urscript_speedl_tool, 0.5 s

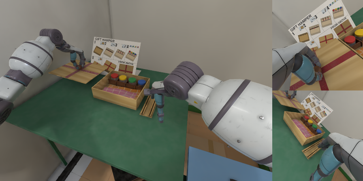R 102 411 431, 0 100 5, -8 -5 100, 119, tips 21 -14 152, 30 128 154, 6 130 155. L -394 424 847, 0 100 -1, -39 -1 -92, 20, tips 21 -39 153, 31 -77 154, 5 -81 154. Base. Camera 1376, 1 60 80, 100 -1 0

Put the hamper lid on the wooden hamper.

speedl(in_tool([0.000, 0.000, 0.000, 0.00, 0.00, 0.00]), a=5) # right
rq_move(0) # right
set_thumb([0.000, 0.000, 0.000]) # right
set_index([0.000, 0.000, 0.000]) # right
set_middle([0.000, 0.000, 0.000]) # right
speedl(in_tool([0.022, 0.000, -0.003, 0.01, 0.01, 0.00]), a=5) # left
rq_move(245) # left
set_thumb([0.000, 0.000, 0.000]) # left
set_index([0.000, 0.000, 0.000]) # left
set_middle([0.000, 0.000, 0.000]) # left
set_base([0.000, 0.000, 0.000])
